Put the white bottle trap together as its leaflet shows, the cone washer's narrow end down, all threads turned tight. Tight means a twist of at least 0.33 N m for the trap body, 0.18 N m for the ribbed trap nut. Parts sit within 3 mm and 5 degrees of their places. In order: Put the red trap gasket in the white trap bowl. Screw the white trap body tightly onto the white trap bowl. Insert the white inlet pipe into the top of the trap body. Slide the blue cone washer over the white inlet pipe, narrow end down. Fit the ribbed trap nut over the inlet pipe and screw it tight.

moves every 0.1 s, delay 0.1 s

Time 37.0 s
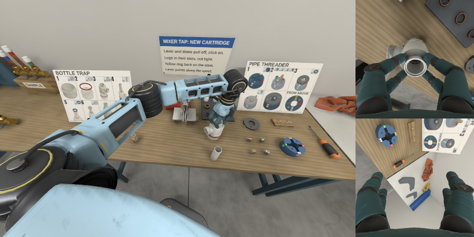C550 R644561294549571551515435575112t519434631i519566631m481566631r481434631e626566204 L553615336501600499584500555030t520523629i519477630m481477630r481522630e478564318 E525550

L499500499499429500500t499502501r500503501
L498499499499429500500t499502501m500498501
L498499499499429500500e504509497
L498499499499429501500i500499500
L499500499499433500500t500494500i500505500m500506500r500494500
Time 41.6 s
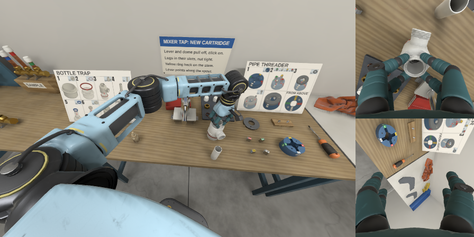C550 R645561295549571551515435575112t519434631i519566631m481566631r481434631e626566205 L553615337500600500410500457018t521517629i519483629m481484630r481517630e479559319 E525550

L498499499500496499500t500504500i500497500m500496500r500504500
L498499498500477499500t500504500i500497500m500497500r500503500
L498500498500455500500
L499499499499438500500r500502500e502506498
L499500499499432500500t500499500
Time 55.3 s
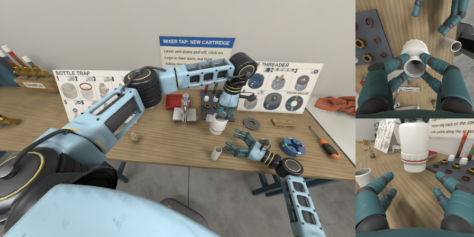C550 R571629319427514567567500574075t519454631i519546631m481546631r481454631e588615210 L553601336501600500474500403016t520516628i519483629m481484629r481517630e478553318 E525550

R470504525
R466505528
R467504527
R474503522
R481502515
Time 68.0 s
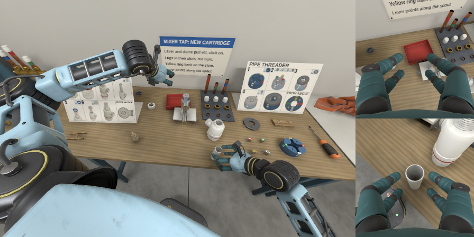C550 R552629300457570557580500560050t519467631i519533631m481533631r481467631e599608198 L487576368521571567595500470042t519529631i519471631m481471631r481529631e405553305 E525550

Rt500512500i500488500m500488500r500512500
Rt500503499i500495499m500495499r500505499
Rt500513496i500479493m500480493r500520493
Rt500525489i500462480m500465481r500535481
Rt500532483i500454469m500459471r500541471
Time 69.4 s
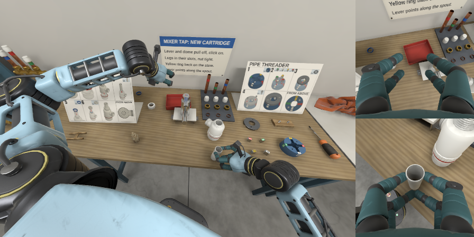C550 R552629300457571557580500560024t518481629i519521631m481505625r481495625e599608198 L487576368521571567595500470042t519529631i519471631m481471631r481529631e405553305 E525550

R502460508500501500500
R503455515
R504451520500502500500
R503446520500502500500
R502443518500503500500
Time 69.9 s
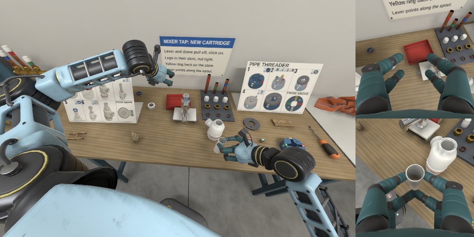C550 R553613305458571557581500559024t518481629i519521631m481505625r481495625e601607209 L487576368521571567596500470042t519529631i519471631m481471631r481529631e405553305 E525550

R501446517
R501454520500502500500
R503467531500502500500
R505478541501502500500
R507489547501502500500
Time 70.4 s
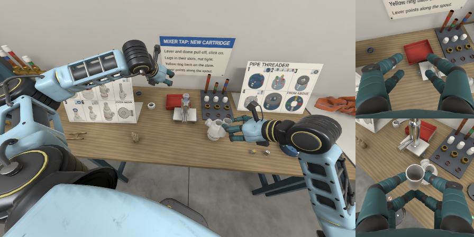C550 R554593314460571558582500557024t518481629i519521631m481505625r481495625e601602228 L487576368521571568596500470042t519529631i519471631m481471631r481529631e405553305 E525550

R507498545501502500500
R505507534501502500500
R504513522501502500500
R502512510
hold
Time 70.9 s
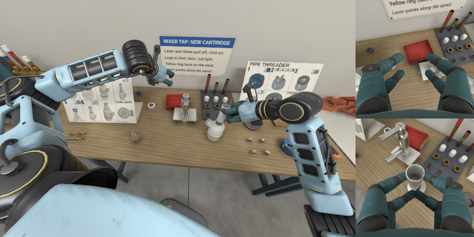C550 R556592331462571559584500555024t518481629i519521631m481505625r481495625e598598240 L487576368521571567596500470042t519529631i519471631m481471631r481529631e405553305 E525550

hold
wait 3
Rt500531484i500452466
R501499498
hold
hold
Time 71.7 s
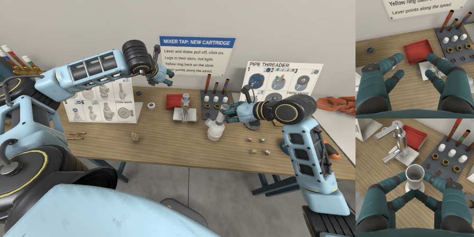C550 R556594332462571560584500554024t518481630i519521631m481505625r481495625e598598239 L487576368521571567595500470042t519529631i519471631m481471631r481529631e405553305 E525550

R501501498
R502503496502500500500
R502505495503500499500
R502506496
R501506497
R500506498
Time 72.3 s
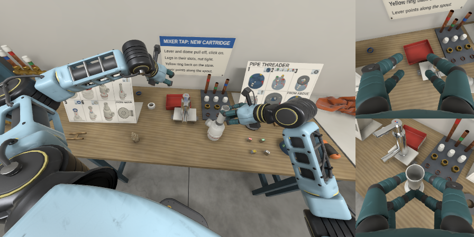C550 R557595331463570561584498554024t518481630i519521631m481505625r481495625e598599237 L487576368521571567595500470042t519529631i519471631m481471631r481529631e405553305 E525550

R500506499
R500505499
R500504499
R500503498
R500503498
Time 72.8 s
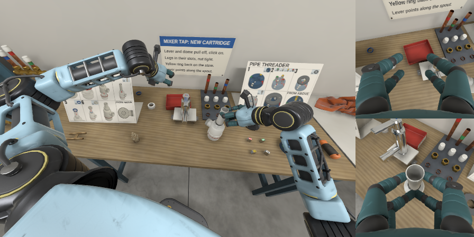C550 R557598331463570561584498554024t518481630i519521631m481505625r481495625e598600236 L487576368521571567595500470042t519529631i519471631m481471631r481529631e405553305 E525550

R501503499
R501504499
R501504499
R500505498
R500507498
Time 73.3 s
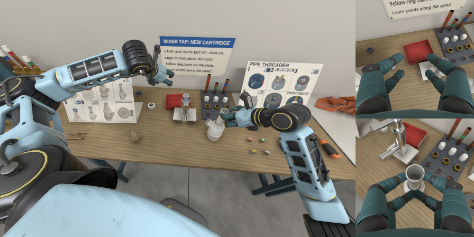C550 R557599331463569561584498554024t518481630i519521631m481505625r481495625e598601235 L487576368521571567595500470042t519529631i519471631m481471631r481529631e405553305 E525550

R501509499
R501508500
R500507499
R500506498
R500507498
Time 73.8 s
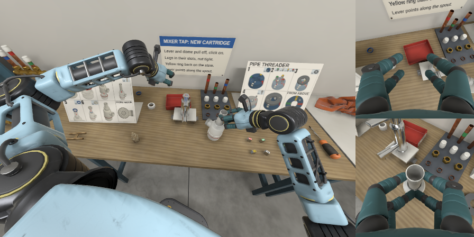C550 R557602331463570561584498554024t518481630i519521631m481505625r481495625e597602234 L487576368521571567595500470042t519529631i519471631m481471631r481529631e405553305 E525550

R500507498
R500507499
R501507499
R501507499t500531485i500452465
R501507498
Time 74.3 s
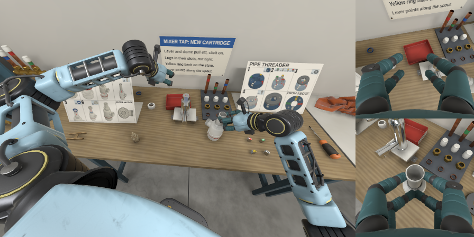C550 R557605331463570561584498554024t518481630i519521631m481505625r481495625e597603232 L487576368521571567596500470042t519529631i519471631m481471631r481529631e405553305 E525550

R500506498
R500505499
R500503499
R500502499
R501502499i500453466m500473480r500527480
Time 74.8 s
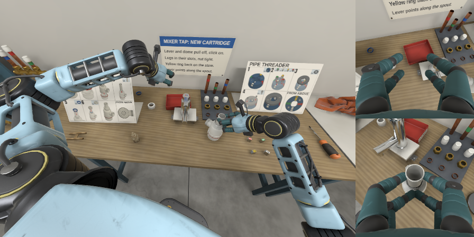C550 R557608331463570561584498554024t518480630i519521631m481505625r481495625e597604231 L487576368521571567595500470042t519529631i519471631m481471631r481529631e405553305 E525550

hold
hold
hold
R501500499t500530485i500454467
hold
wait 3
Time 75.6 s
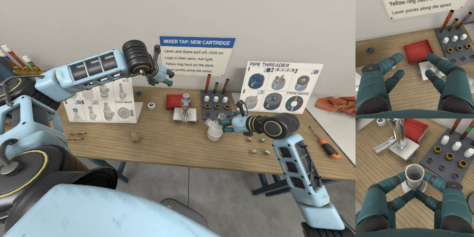C550 R557608331463569561584498554024t519480630i519521631m481505625r481495625e597604231 L487576368521571567595500470042t519529631i519471631m481471631r481529631e405553305 E525550

hold
Rm500474480r500526480
Rm500475480r500525480
hold
Rt500516495i500473488m500488492r500512492
Rt500501500i500501500m500503500r500497500
Rt500498500i500502500m500506500r500494500
Rt500496500i500504500m500508501r500492501
Rt500489500i500509500m500519503r500481503
R500499499t500488501i500510500m500520505r500480505
Rt500493500i500506500m500518504r500482504
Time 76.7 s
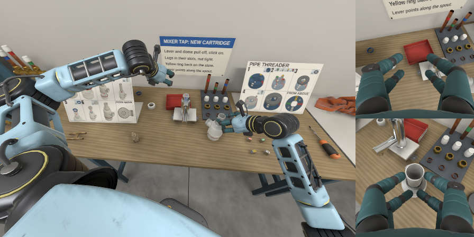C550 R557609331463570561584498554034t519475630i519525631m481513626r481487626e597604231 L487576368521571567595500470042t519529631i519471631m481471631r481529631e405553305 E525550

Rt500499500m500511503r500489503
R500494498
R500486498m500503501r500497501
R503479497500502500500
R508476495499504500500
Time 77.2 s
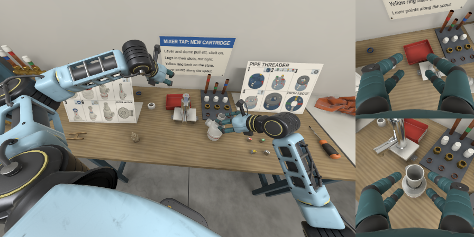C550 R557607331463570561584498554046t519469631i519531631m481531631r481469631e597604232 L487576368521571567595500470042t519529631i519471631m481471631r481529631e405553305 E525550

R519480491497510500500
R534487485496517500500
R550495479495525499500m500499500r500501500
R563501473494531499500
R571503470495535499500
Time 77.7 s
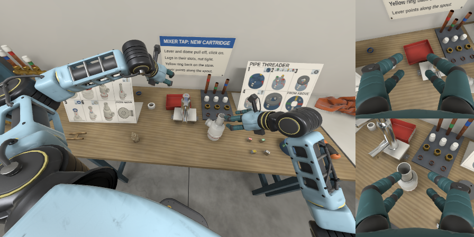C550 R567600327473572564592499539046t519469631i519531631m481532631r481468631e600602230 L487576368521571567595500470042t519529631i519471631m481471631r481529631e405553305 E525550

R575506468496538499500
R577507468498539499500
R577508468500539499500
R575508469502538499500e507500466
R569509471504536498500e504500469
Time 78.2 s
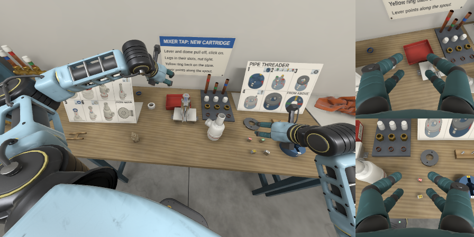C550 R598602315508575565599500487046t519469631i519531631m481531631r481469631e605602216 L487576368521571567595500470042t519529631i519471631m481471631r481529631e405553305 E525550

R559509475504531498500e501501474
R546510481504524498500e498502481
R530509487503516498500
R516506493502509498500
hold
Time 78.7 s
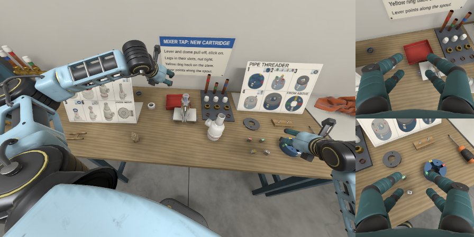C550 R622606306535572560586501449046t519469631i519531631m481531631r481469631e606603205 L487576368521571567595500470042t519529631i519471631m481471631r481529631e405553305 E525550

hold
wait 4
R499499499
hold
hold
B503498500
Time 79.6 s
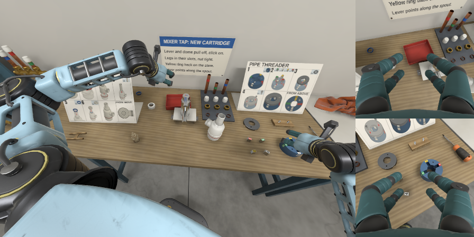C550 R623607305538571559584500446046t519469631i519531631m481531631r481469631e606603205 L487576368521571567595500470042t519529631i519471631m481471631r481529631e405553305 E525550

B512492498
B525483496
B537474495
B546468494
B550465493
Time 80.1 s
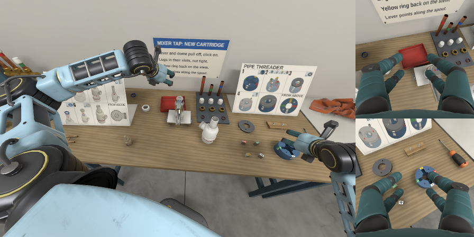C550 R624606306539570560584500446046t519469631i519531631m481531631r481469631e608603206 L488576368521571568595500470042t519529631i519471631m481471631r481529631e408553307 E525550

R501501500 B550466493
B546469494
B538474495
B526482496
B512491498
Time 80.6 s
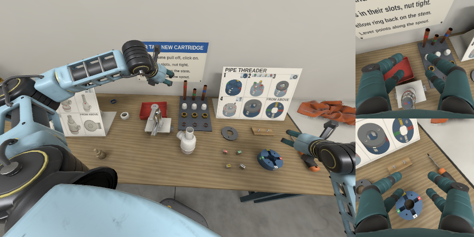C550 R623607305538571559584500446046t519469631i519531631m481531631r481469631e603603203 L486577368520571567596501470042t519529631i519471631m481471631r481529631e402553303 E525550

hold
hold
hold
hold
hold
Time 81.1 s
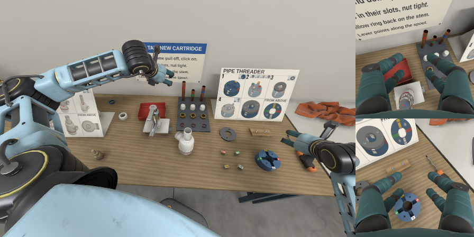C550 R623606306539570560584500446046t519469631i519531631m481531631r481469631e607603205 L487576368521571568596500470042t519529631i519471631m481471631r481529631e406553306 E525550

hold
hold
hold
hold
hold
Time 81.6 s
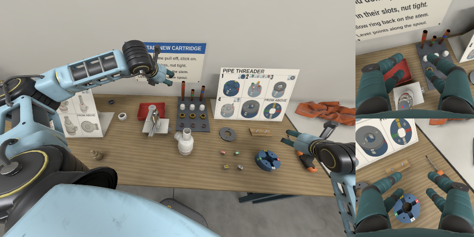C550 R623607305538571560584500446046t519469631i519531631m481531631r481469631e606603205 L487576368521571568596500470042t519529631i519471631m481471631r481529631e405553305 E525550

hold
L492501504499497500500t500506500i500494500m500494500r500506500
L482503510498494500500
L469507520497489500500
L458510528496486500500
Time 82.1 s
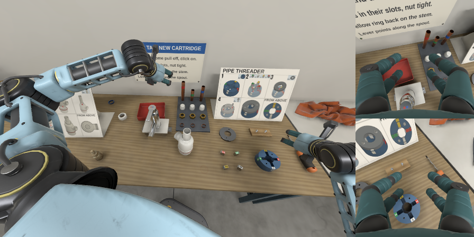C550 R623607305538571560584500446046t519469631i519531631m481531631r481469631e605603205 L484577370518572567597500474051t519534631i519467631m481467631r481533631e404553305 E525550

L448513535496482500500
L441515539495479500500
L436516541496477500500
L434516541497476500500
L432517539498476501500
